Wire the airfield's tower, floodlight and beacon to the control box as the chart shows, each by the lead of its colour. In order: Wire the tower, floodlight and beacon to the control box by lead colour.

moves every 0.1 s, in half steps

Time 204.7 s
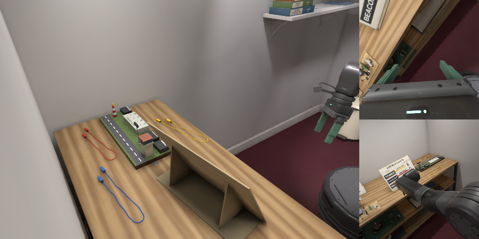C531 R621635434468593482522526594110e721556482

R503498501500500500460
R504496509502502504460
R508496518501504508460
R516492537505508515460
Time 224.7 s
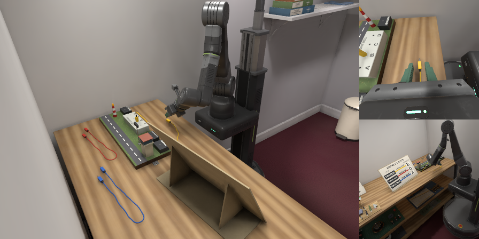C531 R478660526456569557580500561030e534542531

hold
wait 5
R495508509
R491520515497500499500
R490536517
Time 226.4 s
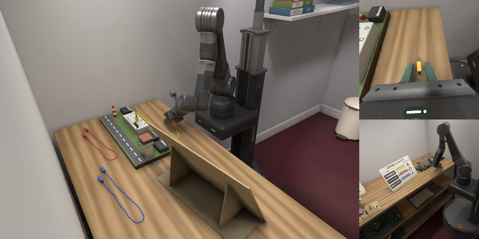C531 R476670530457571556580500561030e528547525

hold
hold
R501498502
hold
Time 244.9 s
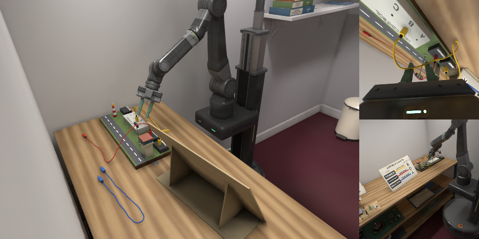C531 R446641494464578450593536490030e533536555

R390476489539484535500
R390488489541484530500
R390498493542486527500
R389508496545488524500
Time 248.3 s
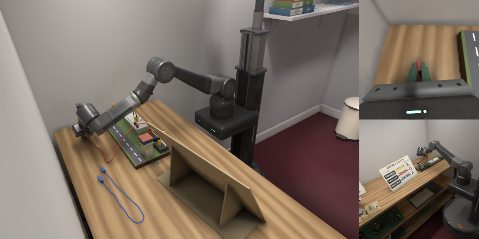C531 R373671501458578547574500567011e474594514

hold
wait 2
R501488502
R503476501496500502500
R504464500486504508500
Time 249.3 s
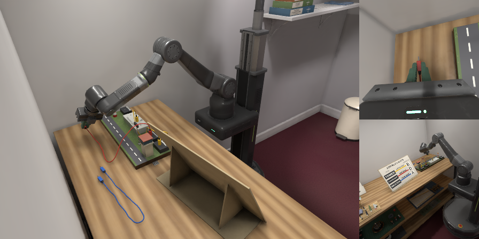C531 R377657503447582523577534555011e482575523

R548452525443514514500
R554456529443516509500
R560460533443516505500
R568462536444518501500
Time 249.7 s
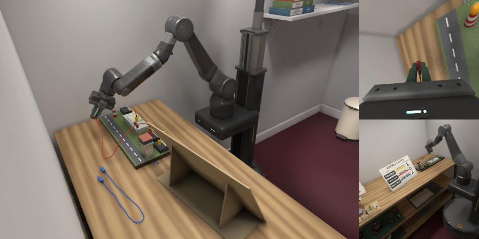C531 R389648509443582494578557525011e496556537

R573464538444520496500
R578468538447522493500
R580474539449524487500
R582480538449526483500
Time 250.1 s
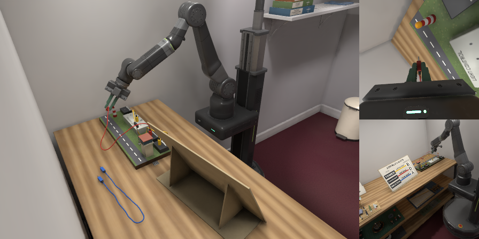C531 R406642518444578471583555487011e511544550

R579484537450526480500
R577492536451524478500
R573498534451522473500
R564510527450522471500
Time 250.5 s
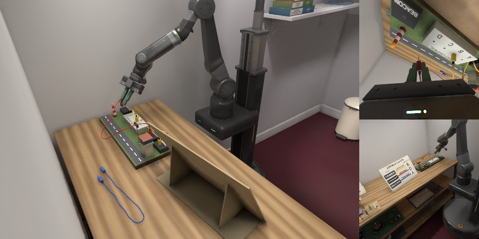C531 R422641526450572453584529455011e522538561

R551520522453520472500
R533528512459518476500
R519532503467514479500
R508532499480506489500
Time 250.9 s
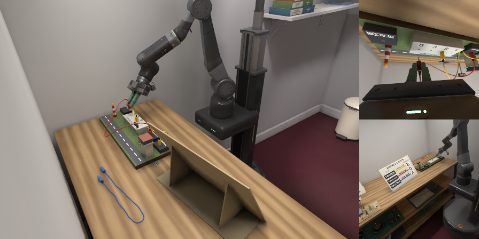C531 R428647528454565440580501440011e520539565

R503526501
R503512501
R502504499
R502500499502500499500
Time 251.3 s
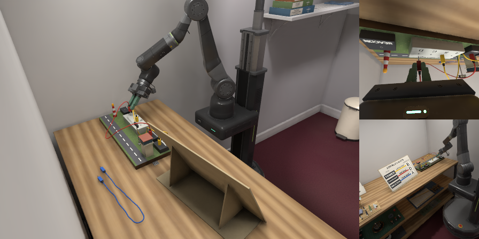C531 R428650528454565439580500440011e516540566

hold
R502498499500500500500
hold
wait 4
R502502499
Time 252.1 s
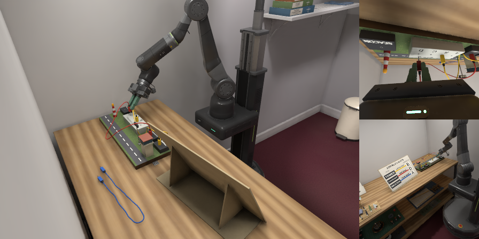C531 R428650528454565439580500440011e516540566

R502506499
R502510499
R502510499
R502508499
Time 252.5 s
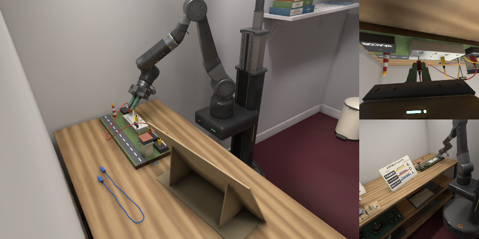C531 R428652528454565439580500440011e514540565

R502508499
R502510499
R503512501
R503512501
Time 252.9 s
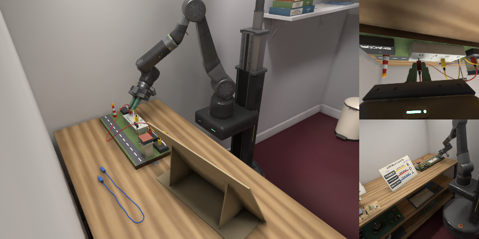C531 R428654528454565439580500440011e513541565

R503512501
R503514501
R503518501
R502520499
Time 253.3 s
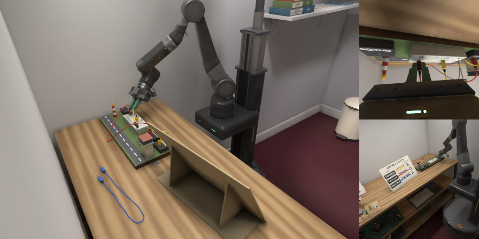C531 R428655528454564439580500440011e511542566

R500518500
hold
hold
R502508499
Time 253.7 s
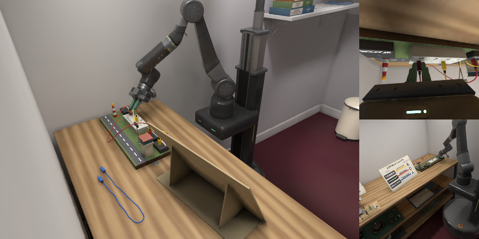C531 R428656528454563438580500440011e511542566

R502504499504500498514
hold
hold
hold
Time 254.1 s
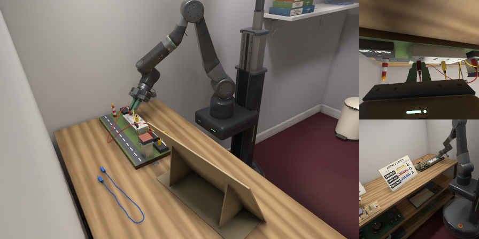C531 R428656528454564439580500440011e511542565

hold
hold
R503496503
R508490508
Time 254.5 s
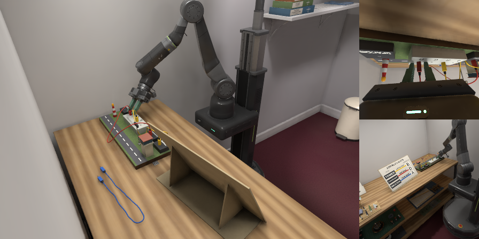C531 R428656528454565439580500440025e511542565

R513482516
R524466529503496503500
R531450537509488507500
R524430516521474517500
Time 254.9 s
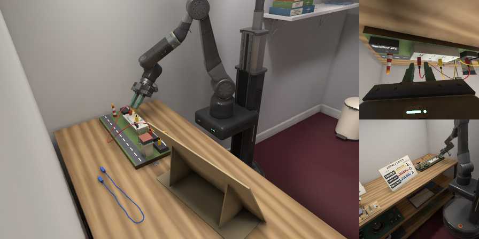C531 R432649533455566439582504443025e520538568

R511418486529464527509
R494420450531460530500
R481432426527460527500
R469448409526464524500
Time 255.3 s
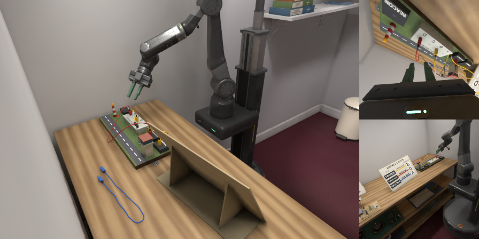C531 R432633525458570441591531472025e531536566

R464462402523468523500
R464476398520468522500
R466486397520470522500
R470496395521472519500
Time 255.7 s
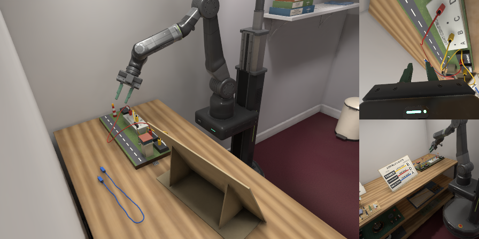C531 R425627506461573444589546498034e525538558

R472504395521472517500
R474512396521472517500
R477520397522472515500
R481526397523472514500
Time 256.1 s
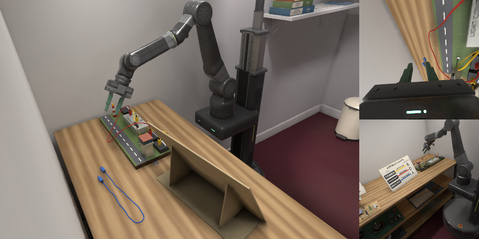C531 R418630480464578449579555528034e515543545

R482530399524472511500
R486536402528472510500
R487542405534470507500
R489550409537470504500
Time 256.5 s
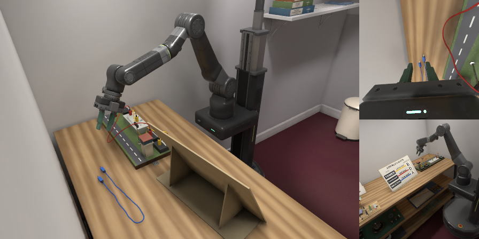C531 R414638458468586460566550556034e506554528

R491556414540470502500
R493562424547470497500
R496566436551472493500
R500564459549474492500
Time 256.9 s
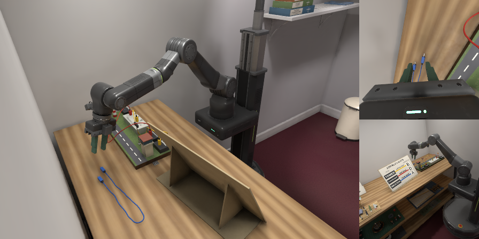C531 R412651441477596486551524583034e496576506

R502554480543478492500
R502536495528486494500
R501522502518492497500
R500508504
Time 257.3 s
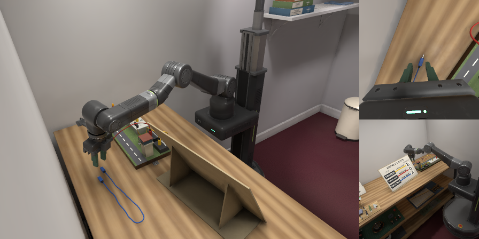C531 R412660438482598507541501591034e492594495

hold
R502498504
hold
hold
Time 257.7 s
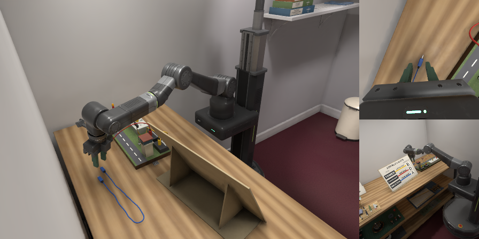C531 R412661438482598507541500591034e492595495

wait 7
R501510506499502498500
R501522508
R503536507499502498500
R502542506499504498500
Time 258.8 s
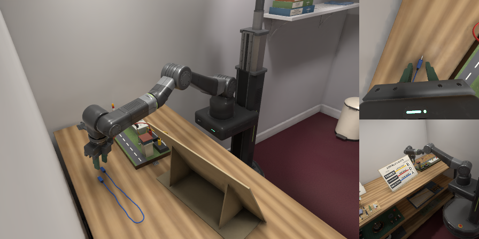C531 R412666439484598507542500591034e491595495

R502536504
R501522502
R501508502
hold
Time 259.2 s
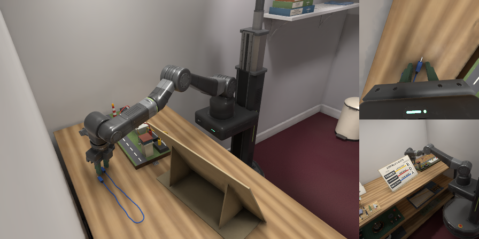C531 R413672439484598508543500590034e491597494

hold
R502498504500500500466
hold
R501498502
hold
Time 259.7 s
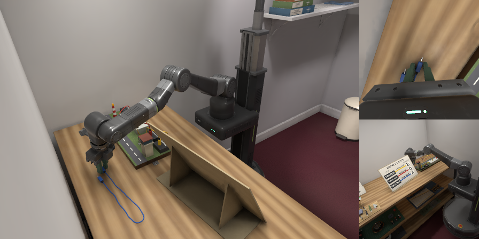C531 R412672439484598508543500590012e491597494

hold
hold
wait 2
R500490504
R497480512
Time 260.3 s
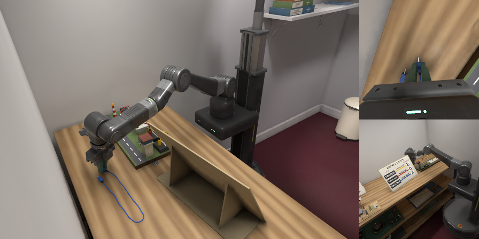C531 R412671440484598508543500590011e491597495

R486470532500504500500
R473468553500508500500
R463474575500510500500
R458480588500510500500
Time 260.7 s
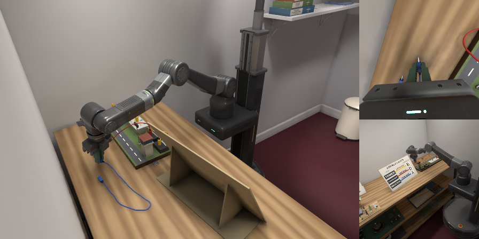C531 R408666447485598508546500589011e488591500

R454486594500512500500
R452492595500512500500
R452496595500512500500
R452496595500512500500
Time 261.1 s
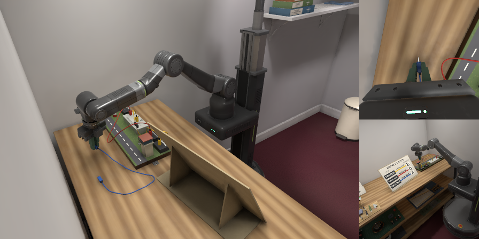C531 R397664470486599509555500584011e483585510

R454500594500512500500
R454504594500512500500
R454508594500512500500
R454512590501512502500
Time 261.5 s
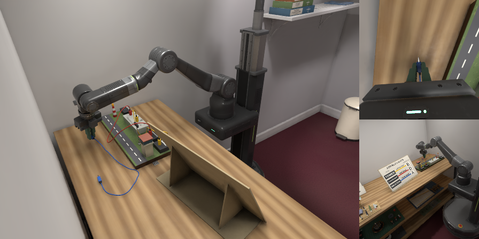C531 R386665490487599510562500578011e476584520

R461518576501512502500
R472524560500508500500
R483526536500504500500
R494522516500502500519
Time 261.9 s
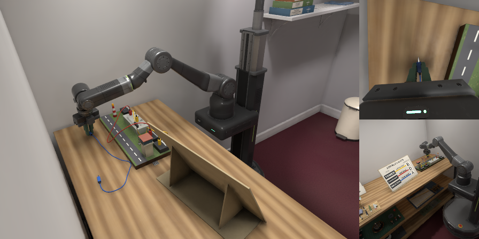C531 R379670503488599511567500574011e471587525

R500510504
hold
hold
hold
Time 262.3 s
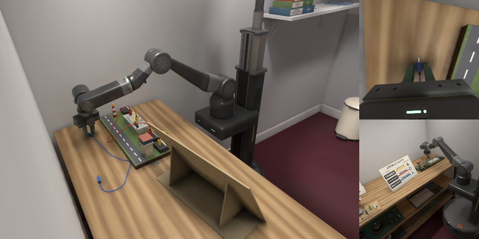C531 R379672504488599511567500574030e471588526

hold
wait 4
R504498498
hold
hold
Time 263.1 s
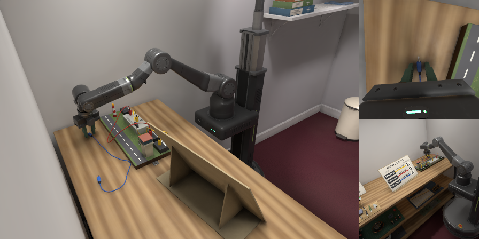C531 R379672504488599511567500574030e471588525

hold
R501490502504502505500
R502478499509502511500
R508466494517504519500
R513458490524506525500
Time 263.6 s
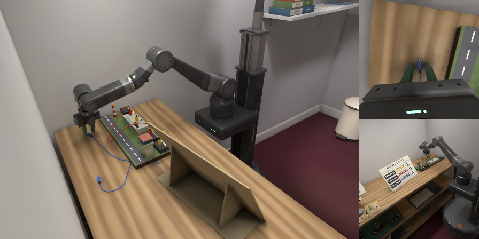C531 R380668503481596518569500573030e474584524

R516462487528508529500
R514470487528508529500
R509482492522504521500
R504492498515502513500
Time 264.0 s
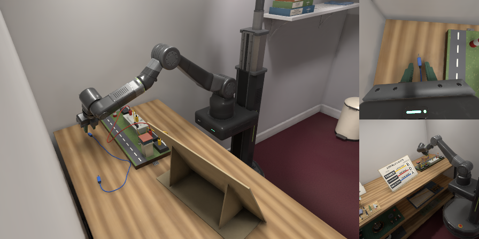C531 R382661501464586537572500569030e480581518

hold
hold
hold
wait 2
R502498504
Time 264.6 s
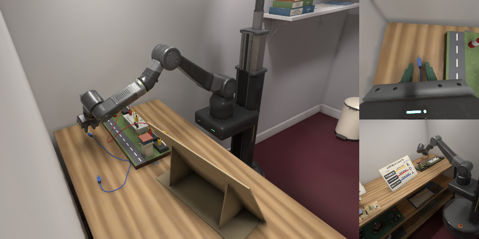C531 R382661501462584540572500569030e481581518

hold
hold
hold
R496506506504496505500
R492514512508492508500
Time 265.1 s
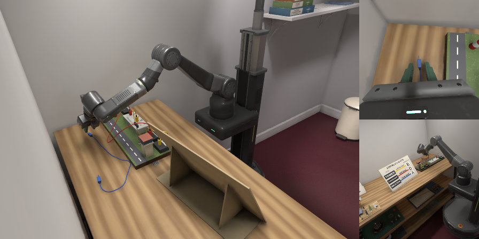C531 R381662502460582541571500570030e481581518

R491528515508488509500
R491538515508488509500
R496536511505492507500
R500524504
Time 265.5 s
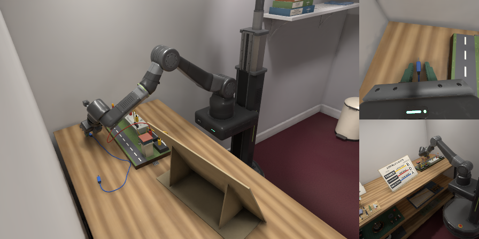C531 R380669504453578541566500575030e480582518

R501510502
hold
hold
R503498501500500500470
hold
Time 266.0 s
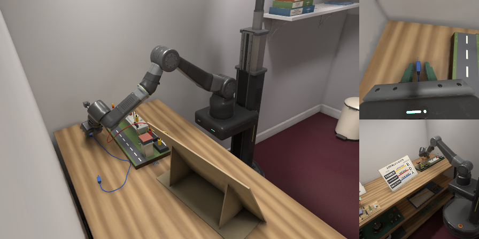C531 R380671504453578541566500575030e479583518

hold
hold
hold
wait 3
R501488502
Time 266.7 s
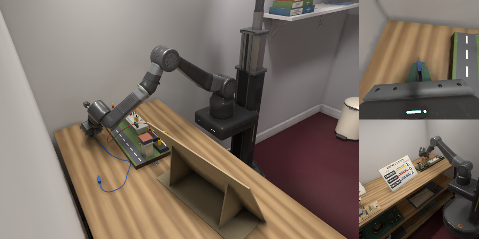C531 R380671504453578541566500575011e479583518

R501476502498502501500
R503464501486508508500
R505456502471514515500
R510446513459518520500
